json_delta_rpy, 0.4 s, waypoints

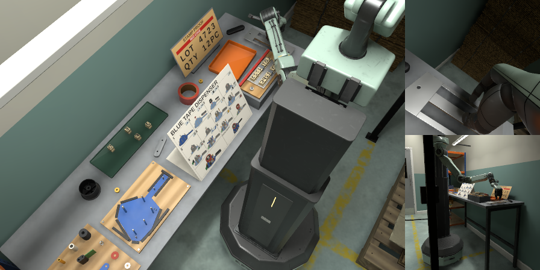R 622 455 911, 0 1 -100, 100 -1 0, 14, tips 19 33 148, 21 79 150, 8 53 89, -14 48 79. Base. Camera -706 -65 2296, 40 30 -87, 57 -82 -2

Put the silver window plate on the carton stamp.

{"arm": {"position": {"x": 0.0, "y": -0.1, "z": -3.3}, "rotation": {"roll": -0.4, "pitch": -0.4, "yaw": -0.8}, "thumb": {"thumb_x": -0.2, "thumb_y": -0.2, "thumb_z": 0.0}, "index": {"index_x": -0.1, "index_y": -0.3, "index_z": -0.1}, "middle": {"middle_x": 0.0, "middle_y": 0.1, "middle_z": 0.2}, "ring": {"ring_x": 0.0, "ring_y": 0.0, "ring_z": 0.1}}}
